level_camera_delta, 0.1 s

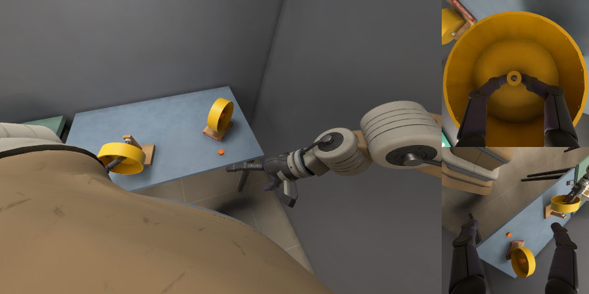R 87 422 158, -54 84 10, -81 -55 20, 126, tips 0 -74 146, 0 74 147. L -449 594 321, 28 42 86, -76 65 -7, 16, tips 0 15 145, 0 -18 146. Base. Camera 721, 0 84 54, 100 0 0

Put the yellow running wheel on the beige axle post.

R500500500i500500500 L499500503503502507485t500475487i500539477 B500500500
